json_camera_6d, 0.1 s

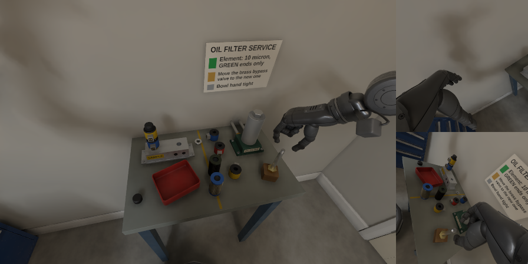R 254 32 462, -2 72 69, -79 -43 42, 20, tips 15 22 125, 15 72 125, 6 43 74, -10 40 66, -22 40 59. L -451 -93 251, -3 72 70, 21 69 -70, 96, tips 15 12 123, 21 -106 124, 4 -106 125, -13 -107 122, -28 -104 102. Base. Head -12 38. Camera 1308, 2 -71 -70
{"right": {"position": [0.254, 0.032, 0.462], "rotation": [-0.607, 0.542, -0.581, -0.794, -0.434, 0.425], "gripper": 0.020, "thumb": [0.015, 0.022, 0.125], "index": [0.015, 0.072, 0.125], "middle": [0.006, 0.043, 0.074], "ring": [-0.010, 0.040, 0.066], "little": [-0.022, 0.040, 0.059]}, "left": {"position": [-0.451, -0.093, 0.251], "rotation": [0.976, -0.132, 0.171, 0.215, 0.686, -0.695], "gripper": 0.096, "thumb": [0.015, 0.012, 0.123], "index": [0.021, -0.106, 0.124], "middle": [0.004, -0.106, 0.125], "ring": [-0.013, -0.107, 0.122], "little": [-0.028, -0.104, 0.102]}, "base": [0.000, 0.000, 0.000], "head": [-0.217, 0.663]}

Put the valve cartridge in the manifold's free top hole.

{"right": {"position": [0.254, 0.041, 0.469], "rotation": [-0.607, 0.544, -0.579, -0.794, -0.436, 0.423], "gripper": 0.020, "thumb": [0.016, 0.022, 0.125], "index": [0.015, 0.072, 0.125], "middle": [0.006, 0.043, 0.075], "ring": [-0.010, 0.040, 0.066], "little": [-0.021, 0.040, 0.060]}, "left": {"position": [-0.451, -0.093, 0.251], "rotation": [0.976, -0.132, 0.171, 0.215, 0.686, -0.695], "gripper": 0.096, "thumb": [0.015, 0.012, 0.123], "index": [0.021, -0.106, 0.124], "middle": [0.004, -0.106, 0.125], "ring": [-0.013, -0.107, 0.122], "little": [-0.028, -0.104, 0.102]}, "base": [0.000, 0.000, 0.000], "head": [-0.217, 0.663]}
